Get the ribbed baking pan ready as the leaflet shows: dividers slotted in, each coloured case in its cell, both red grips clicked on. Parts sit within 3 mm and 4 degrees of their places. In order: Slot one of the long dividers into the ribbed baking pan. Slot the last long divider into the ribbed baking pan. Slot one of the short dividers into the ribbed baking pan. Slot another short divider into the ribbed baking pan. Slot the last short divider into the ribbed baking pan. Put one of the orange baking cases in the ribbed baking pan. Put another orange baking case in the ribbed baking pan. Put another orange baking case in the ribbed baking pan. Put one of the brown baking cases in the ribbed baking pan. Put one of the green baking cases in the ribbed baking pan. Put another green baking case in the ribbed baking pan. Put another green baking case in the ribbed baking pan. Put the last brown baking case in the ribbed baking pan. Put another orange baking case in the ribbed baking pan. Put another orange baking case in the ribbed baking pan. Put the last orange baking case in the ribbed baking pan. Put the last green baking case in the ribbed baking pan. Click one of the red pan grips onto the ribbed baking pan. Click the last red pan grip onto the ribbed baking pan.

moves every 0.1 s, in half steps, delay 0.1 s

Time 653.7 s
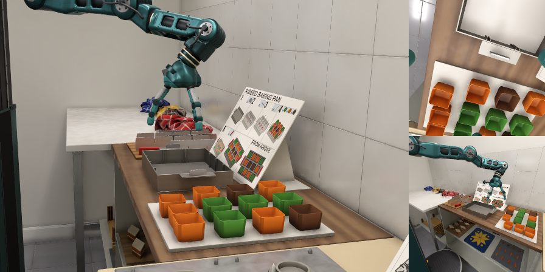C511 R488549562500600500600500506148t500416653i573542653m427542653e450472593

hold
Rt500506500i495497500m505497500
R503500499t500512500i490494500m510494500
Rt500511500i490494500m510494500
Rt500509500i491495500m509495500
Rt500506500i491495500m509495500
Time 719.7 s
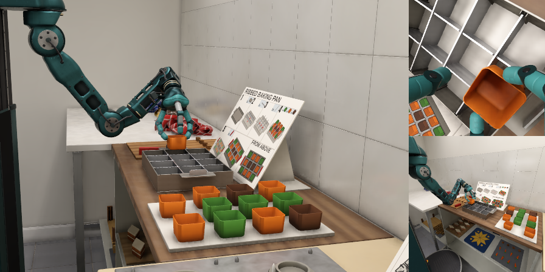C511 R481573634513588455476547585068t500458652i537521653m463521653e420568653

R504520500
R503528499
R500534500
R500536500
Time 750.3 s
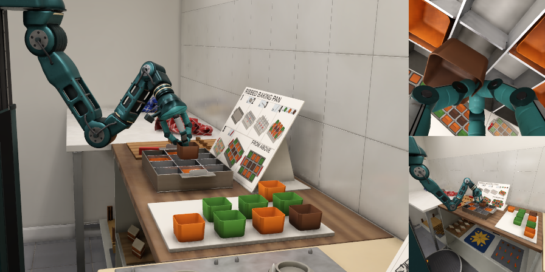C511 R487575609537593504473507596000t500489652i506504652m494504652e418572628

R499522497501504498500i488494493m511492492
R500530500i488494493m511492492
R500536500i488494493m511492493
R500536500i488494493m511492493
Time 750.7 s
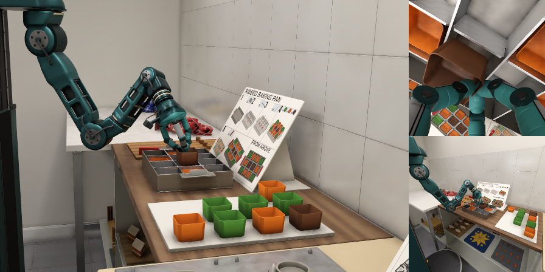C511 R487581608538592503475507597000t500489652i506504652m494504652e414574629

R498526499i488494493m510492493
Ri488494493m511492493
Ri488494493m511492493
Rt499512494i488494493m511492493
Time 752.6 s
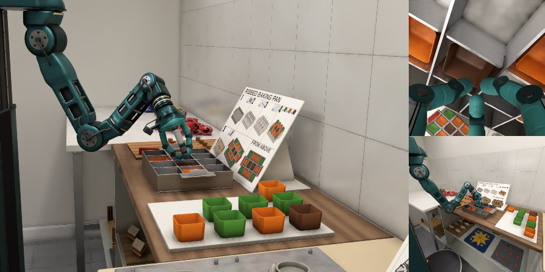C511 R487583608538592503475507597012t500485652i512507652m488507652e413575629

R504478495499500508500
R508482490499500519500
R512500481497500533500
R517518475496498546500
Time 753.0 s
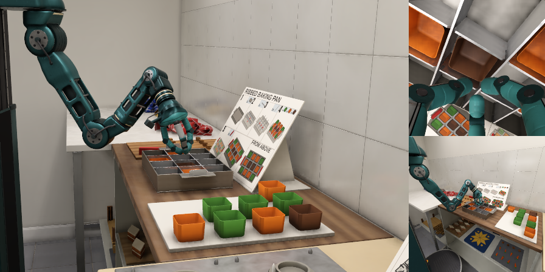C511 R488579607530595503474505597012t500485652i513507652m488507652e421570628

R517522475496498546500
R513514479498498536500
R505506489498500521500
hold
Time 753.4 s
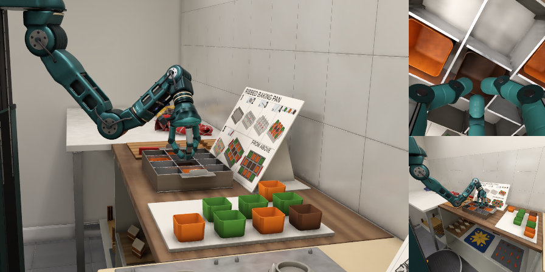C511 R490583602501600501472499596012t500485652i513507652m488507652e431562626

R499500502
hold
R501500498t500498500i502501500m498501500
R506486481500500496500
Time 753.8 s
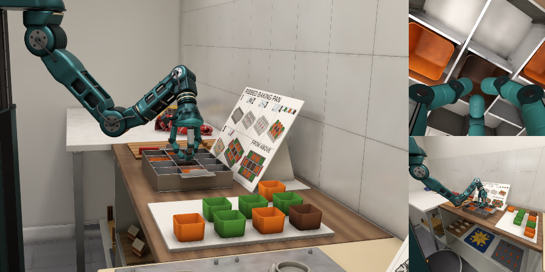C511 R490583602500600500473500596012t500485652i513507652m488507652e431562626

R509468458500500494500
R517464423500498489500
R524472391502498486500
R529484369503498482500
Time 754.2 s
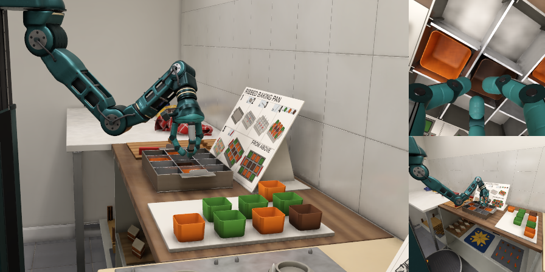C511 R493577591505600500472501596016t500483652i514508652m486508652e433559618

R530492365502500479500
R531500363500500478500
R530500365500500478500
R532500366502498479500
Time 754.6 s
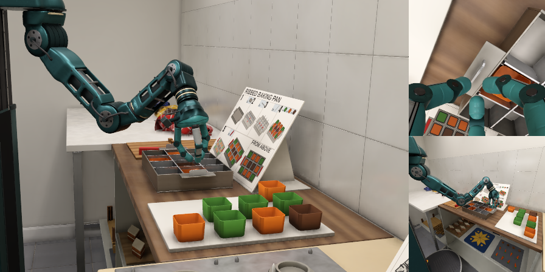C511 R499576563518598502472503596017t500483652i514508652m486508652e433553602

R532502366502498479500
R531508368500500478500
R529514373500500480500
R523520399500500485500
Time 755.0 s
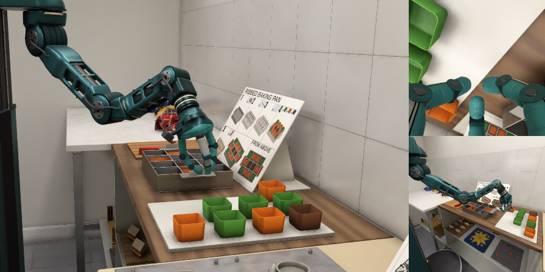C511 R505576539530595504471505596017t500483652i514508652m486508652e433545590

R516522431498500488500
R510518465499500493500
hold
hold
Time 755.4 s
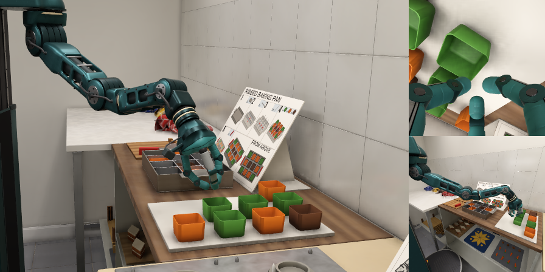C511 R509580523538593505472506596017t500483652i514508652m486508652e433533581

hold
hold
R500522500
R498544499
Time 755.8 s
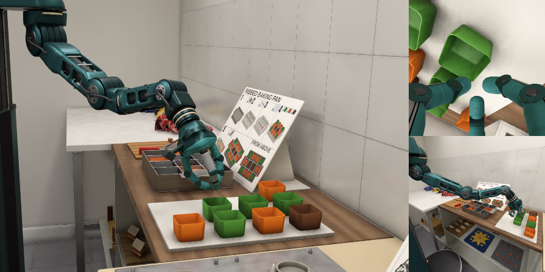C511 R509581523538592504472507596017t500483652i514508652m486508652e433534581

R498550499
R500538500
R500522500
hold
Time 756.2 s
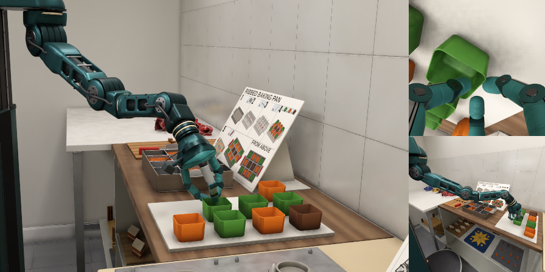C511 R509590523538593505472507596017t500483652i514508652m486508652e433534581

hold
hold
Rt500505500i496498500m504498500
hold
Rt500505500m504498500
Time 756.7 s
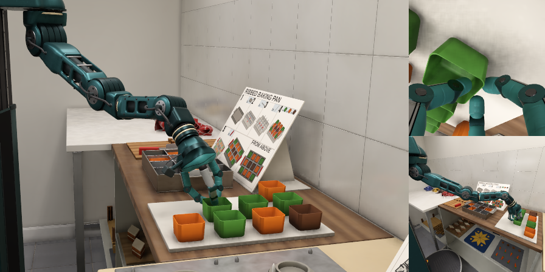C511 R508590523538592504472507596011t500487652i512507652m488507652e433534581

Rt500505500i496498500m504498500
Rt500503500i496498500m504498500
Rt500499500i496498500m501500500
Ri495497499
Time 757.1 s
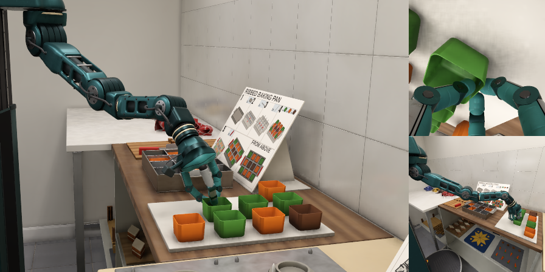C511 R508590523538592504472507596006t500489653i510506653m490506653e433534581

Ri494497499
Rt500505498i497498498m505497498
Rt500510496i493496496m510494495
Rt500514494i489494492m514492492
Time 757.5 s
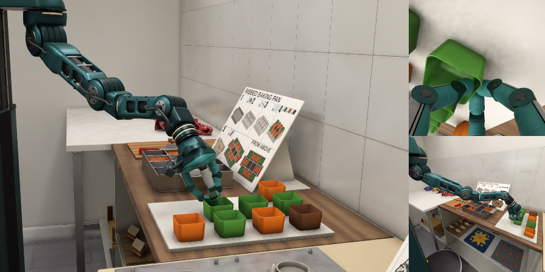C511 R508590523538592504472507596003t500488653i507504653m492505652e433534581

Rt500513494i488493492
R500484500
R501454503
R501430522
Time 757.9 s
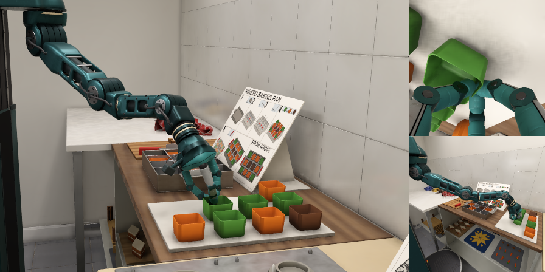C511 R509586523538592504472507596001t500489653i506504652m493504652e432535581

R501422555
R500430589
R501452617500500500500
R502476635i490492493
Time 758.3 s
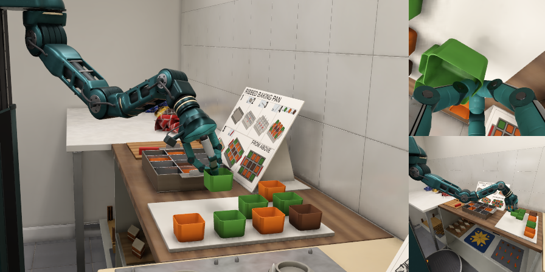C511 R509572539538592504472508596001t500489653i506504652m493504652e432545590

R503492642i490492493m511493493
R504498640i490492493m511492493
R503502642i490492493m511492493
R503506642i490492493m511492493
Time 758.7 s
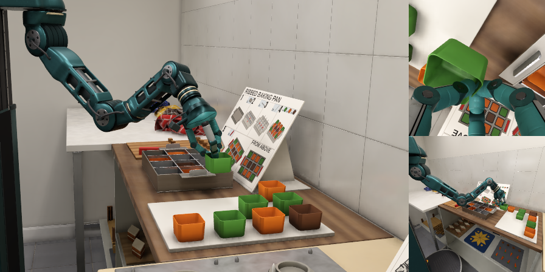C511 R510571568539592504472508596001t500489653i506504652m493504652e432555606

R504508636502502501500i490492493m511492493
R503512623i490492493m511492493
R503516592i490492493m511492493
R502516557i490492493m511492493
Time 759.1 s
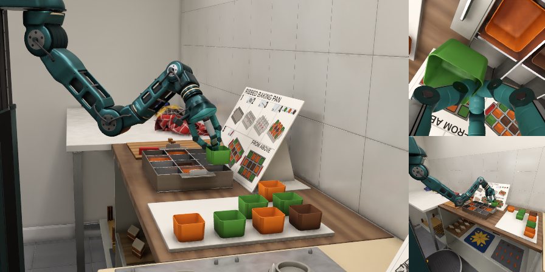C511 R510573593539592504473507596001t500489653i506504652m493504652e432561619

R501510524i490491493m511492493
Ri491491493m511492493
R500500500i491491493m511492493
R500500500i491491493m510492493
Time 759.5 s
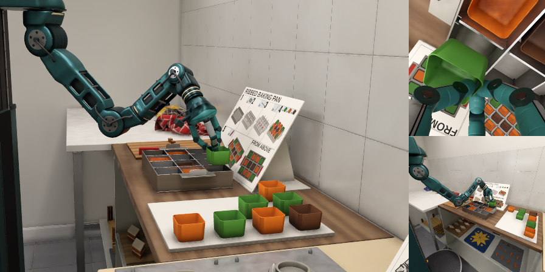C511 R510575596538592504473507596001t500489653i506504652m493504652e431561621

R500502500i491491493m510492493
R500508500500504500500i491491493m510492493
R498518499499508502500i491491493m510491493
R499526502i491491493m510491493
R499532502t500512493i491491493m510491492
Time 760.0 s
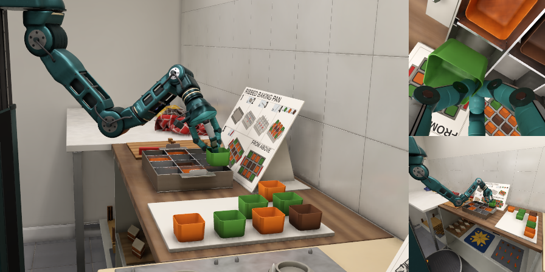C511 R510576596538592503476507597001t500489653i506504652m493504652e431562622

R500536500i491491493m510491492
R500532500i491491493m510491493
R500520500i492491493m510491493
Ri492491493m510491493
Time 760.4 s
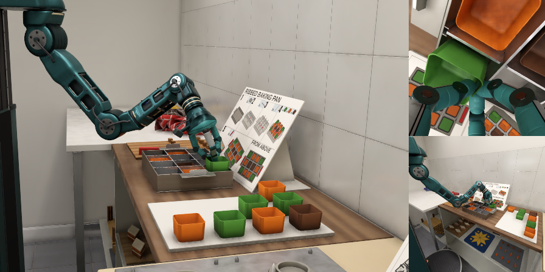C511 R510584596537593503476507597000t500489652i506504652m493504652e428564622

Ri492490493m510491493
Ri492490494m510491494
Rt500507496i495494496m506495496
Rt500501499i499499499m501499499
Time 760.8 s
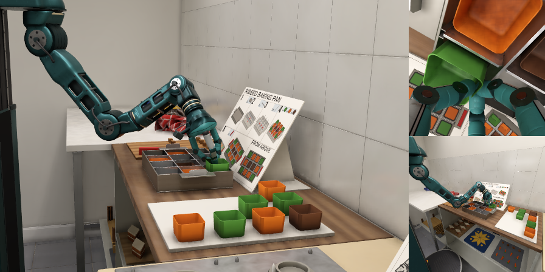C511 R510584596538593502476507597001t500489652i506504652m493504652e428564623

Rt500499500i501500500m499500500
Rt500499500i501501500m499501500
Rt500499500i502501500m498501500
Rt500498500i502501500m498501500
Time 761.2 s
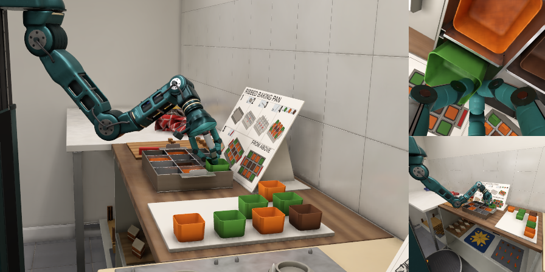C511 R510584596538593502476507597005t500486653i508504652m492505652e428564623

Ri503502500m497502500
Rt500499499i502501500m498501500
hold
Ri501501500m499501500
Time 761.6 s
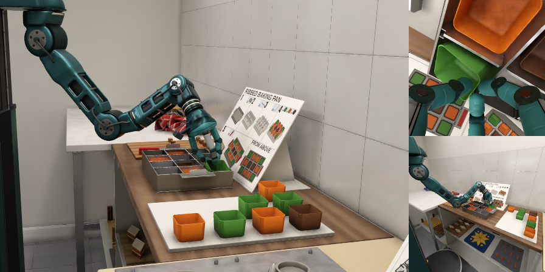C511 R510584596538593502476507597010t500485652i510506652m489506652e428564623

R500498500t500501500i502501500
R500492500m498501500
R500486500i502501501
R500480500
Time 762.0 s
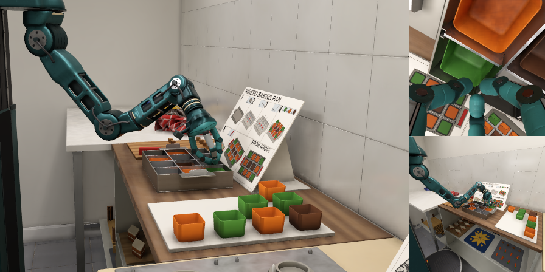C511 R510583596538593502476507597011t500485652i512507652m488507652e428564622

R501478498501500503500
R503480493499500513500
R509490484498498525500
R515508476496496542500
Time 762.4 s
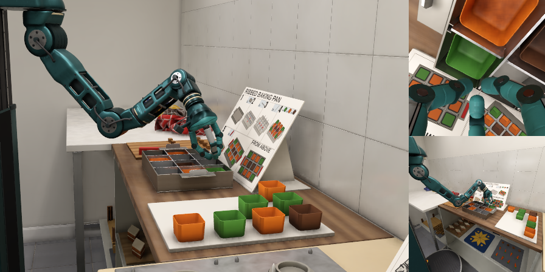C511 R510579595533595502476506597012t500486652i513507653m487507652e434559621

R516522472495496548500
R514520478496498542500
R509512484497500527500
R503504493499500513500
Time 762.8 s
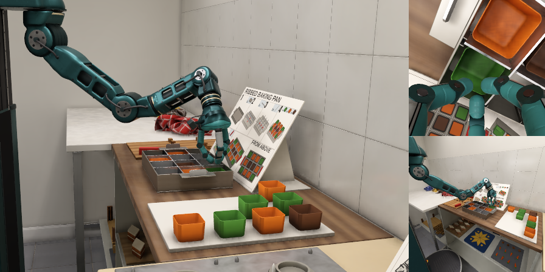C511 R513583590503600500473500596013t500486652i513507653m487507652e445545619

hold
hold
hold
R492488525494496498500t500495501i504502500m496502501
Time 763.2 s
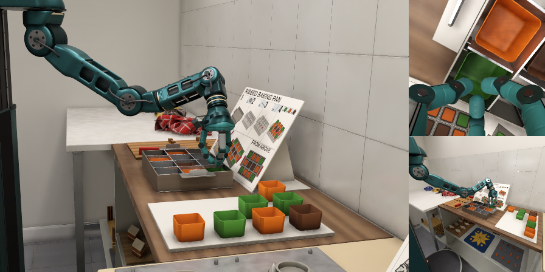C511 R513583589500600500473500596013t500486652i513507653m487507652e446544619

R482472549490492498500t500489501i509505500m491505501
R473450575486488496500t500485500i513508500m487508500
R470432587484488496500t500483500i516509500m485509500
R468420593483486493500t500483500i516509500m484509500
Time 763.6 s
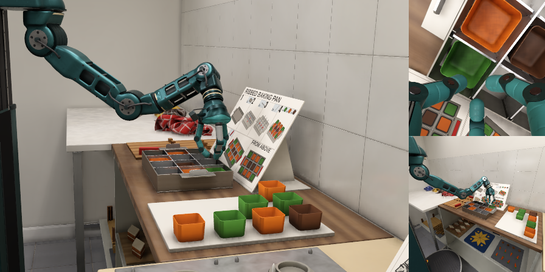C511 R509575600503600493467508594036t500473653i522513653m478513652e443550628

R467416590483486493500t500482500i516509500m484510500
R467420588484488496500t500486500i513507500m487508500
R471428585484488496500
R475448574489490495500
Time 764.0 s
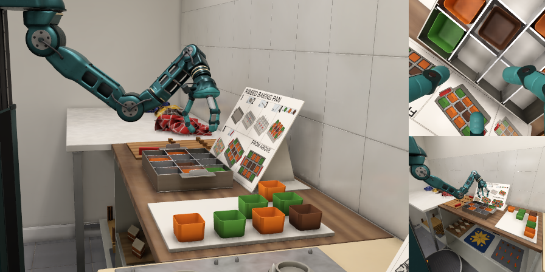C511 R503559618509598482459520589077t500452653i540523653m460523653e442551641

R481468555491492496500
R488486528
hold
R501500498
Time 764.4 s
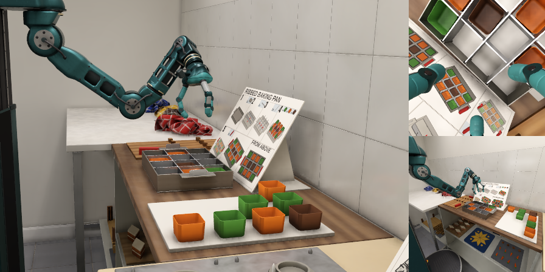C511 R499553628512596476456527586081t500451653i542524653m458524653e441551647

hold
hold
hold
R509508478504488502500t500505500i496497500m504497500
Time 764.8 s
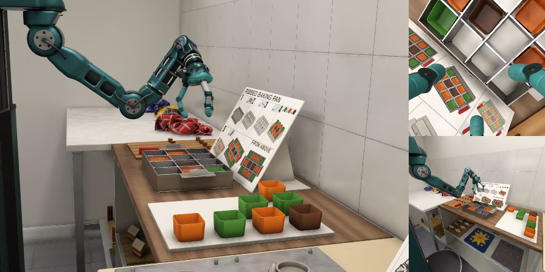C511 R499553627512597477456526586081t500451653i542524653m458525653e441551647

R518520451508478506500
R528540423513468510500t500505500i496497500m504497500
R535554406515460511500t500506500i496497500m504497500
R538568399514454512500t500506500i496497500m504497500
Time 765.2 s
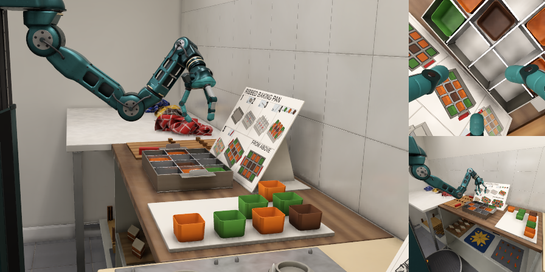C511 R503557619511598483444520580073t500455653i539522653m461522653e441552639

R537574401514454512500t500506500i495497500m505497500
R534576408514458512500t500506500i495497500m505497500
R530574417511464511500t500506500i495497500m505497500
R522564442508474508500t500506500i495497500m505497500
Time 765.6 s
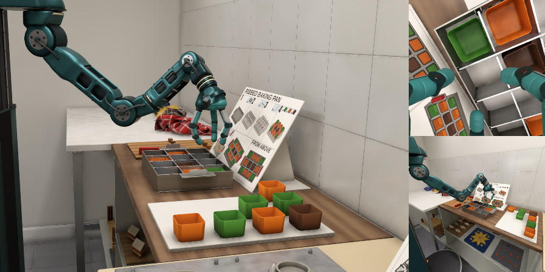C511 R511573597503600497418504557058t500464653i533519653m467519653e440552619

R514552467505484504500t500506500i495497500m505497500
R506528485502492501500t500506500i495497500m505497500
R502510496t500506500i495497500m505497500
Rt500506500i495497500m505497500
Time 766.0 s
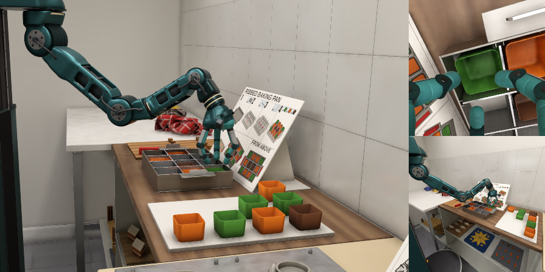C511 R513582591500600501413499549044t500472653i527515653m473516653e439551615

R500500500498500499500t500506500i495497500m505497500
Rt500506500i495497500m505497500
Rt500506500i495497500m505497500
Rt500506500i495497500m505497500
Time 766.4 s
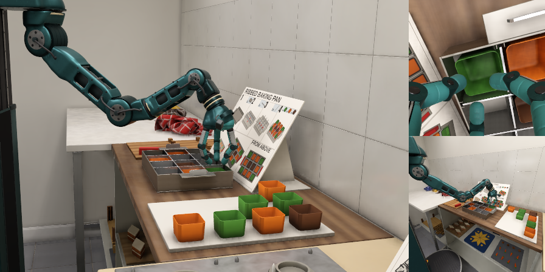C511 R513582591500600500413500549030t500479653i521512653m479512653e439552615

Rt500506500i495497500m505497500
Rt500506500i495497500m505497500
Rt500506500i495497500m505497500
Ri495497500m505497500
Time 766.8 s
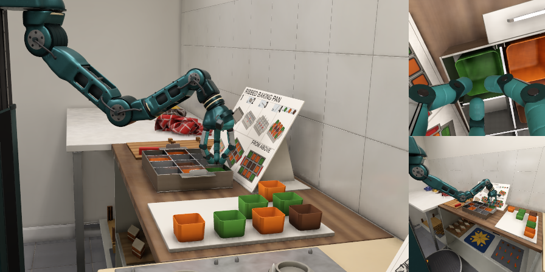C511 R513582591500600500413500549016t500487653i515509653m485509653e439552615

Rt500502499i495497499m505497499
Rt500503499
Rt500506497i494496496m506496496
Rt500501500i499500500m501499500
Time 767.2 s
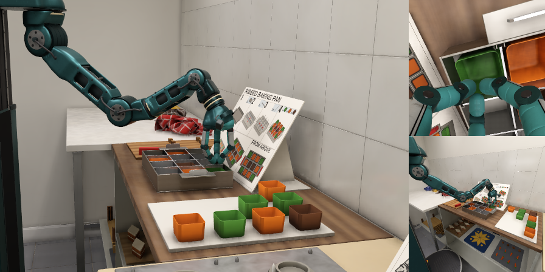C511 R513582591500600500413500549005t500491652i510506652m490506652e439552615

R500502500t500503499i495497498m505497498
R500516500t500501499i498499499m502499499
R500532500t500498501i500500501m500500501
R500536500
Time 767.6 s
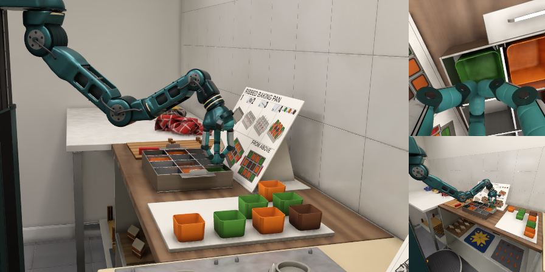C511 R513584591500600500413500549001t500492652i508505651m492505651e439553616

R500530500
R504518502
R507506503
R510500502
